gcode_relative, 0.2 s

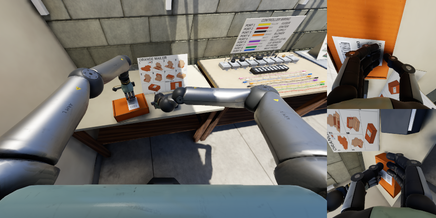R 636 46 964, 74 28 -62, -58 -22 -79, 6, tips 0 -4 142, 23 20 146, 0 20 146, -23 20 147. L 723 253 894, 5 2 -100, 92 38 6, 6, tips 0 13 144, 23 -15 147, 0 -11 147, -23 -11 147. Base. Head 0 52. Camera 128 -2 1499, 62 0 -79, 0 -100 0

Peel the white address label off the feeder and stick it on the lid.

T1 G91 G1 X1.6 Y-2.6 Z0.9 A0.0 B0.0 C0.0 S5.8
T2 G91 G1 X-3.3 Y-1.1 Z7.3 A0.0 B0.0 C0.0 S6.6
T2 M100 (index) 0.0 2.1 -0.1
